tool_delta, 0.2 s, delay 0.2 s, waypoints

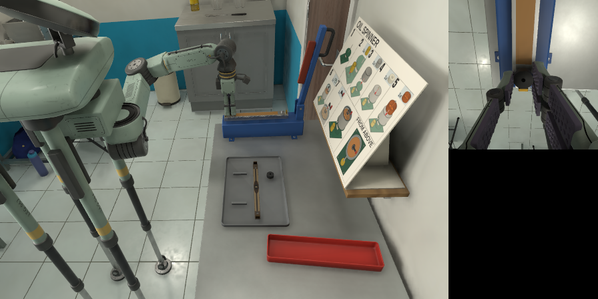R -27 657 1060, 1 100 0, -2 0 -100, 24. Base. Camera 778, -5 63 77, 100 8 0

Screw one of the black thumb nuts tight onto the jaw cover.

R499500500500499453509 B500500499
